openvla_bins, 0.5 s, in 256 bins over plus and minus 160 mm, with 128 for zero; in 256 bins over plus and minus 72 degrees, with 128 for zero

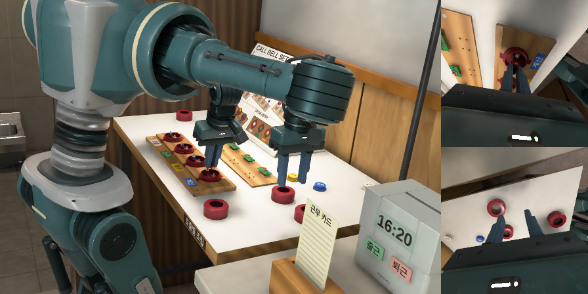R 157 70 1087, -7 92 37, -90 10 -41, 42. L -24 39 1279, -18 80 57, -90 10 -42, 8. Base. Camera 575, 7 -93 -37

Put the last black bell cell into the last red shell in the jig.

128 128 128 128 128 128 97 127 143 134 128 128 128 1 128 128 128
